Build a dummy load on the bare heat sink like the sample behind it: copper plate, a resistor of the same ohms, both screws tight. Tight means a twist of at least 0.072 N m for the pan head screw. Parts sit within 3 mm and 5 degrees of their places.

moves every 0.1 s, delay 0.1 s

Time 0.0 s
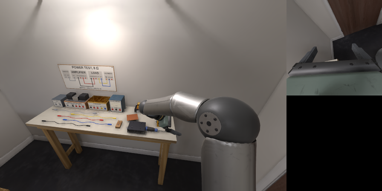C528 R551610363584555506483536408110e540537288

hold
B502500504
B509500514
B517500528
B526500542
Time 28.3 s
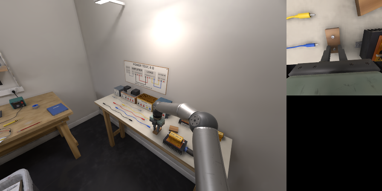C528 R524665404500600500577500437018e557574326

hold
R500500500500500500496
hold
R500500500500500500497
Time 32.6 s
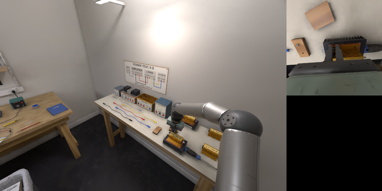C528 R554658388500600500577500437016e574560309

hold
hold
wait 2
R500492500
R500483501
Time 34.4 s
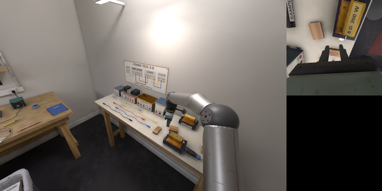C528 R544643398500600500443500418030e556557313

R485505512500553500500
R484505512500553500500
R484505513500553500500
R484505513500552500500
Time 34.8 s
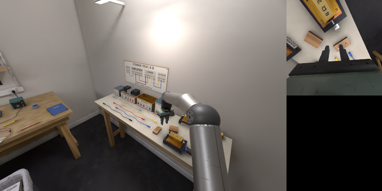C528 R537645403500600500403500474030e549559316

R485507513500550500500
R486508512500547500500
R489513510500539500500
R492517508501528500500
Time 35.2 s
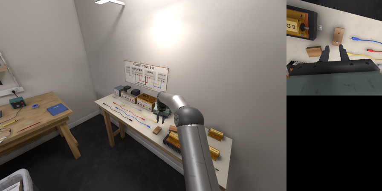C528 R531649409500600499414501550030e539566322

R496519505501516500500
R497519502500507500500
R500515501500503500500
R500510500
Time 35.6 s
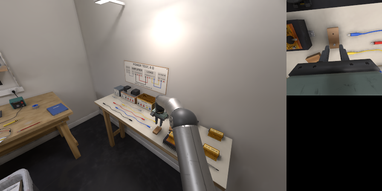C528 R529657410500600500423500564030e537570325

hold
R500501500
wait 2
R500504500500499500496
R501509500
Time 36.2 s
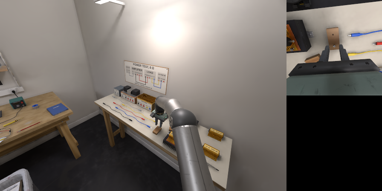C528 R529658410500600500423500564030e537571325

R501513501500500500496
R501514501
R500511500
R500506500
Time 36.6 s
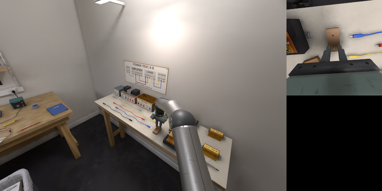C528 R530664410500600500423500563022e537573326

R500502500
hold
R500500500500500500496
hold
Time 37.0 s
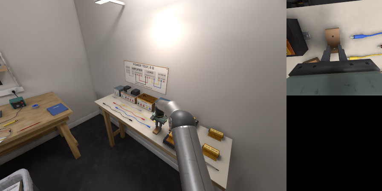C528 R530665410500600500423500563022e537573326

R500500500500500500496
hold
R500499500500500500496
hold
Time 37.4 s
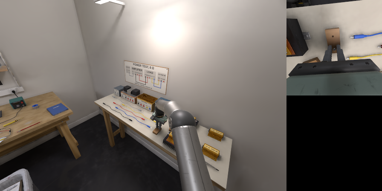C528 R530665410500600500423500563010e537573326

R500500500500500500497
hold
hold
hold
R500498500500500500497
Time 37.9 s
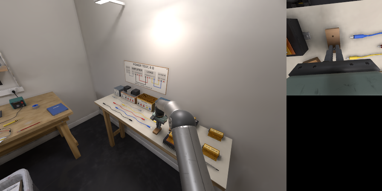C528 R530665410500600500423500563008e537573326

R500493500
R500482500
R500473499
R503467495
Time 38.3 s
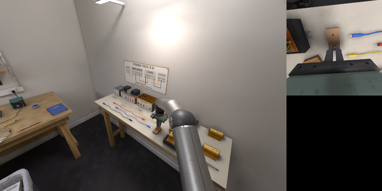C528 R530658410500600500423500563008e537570325

R506466489
R511472480e510473480
R515480471
R520489463
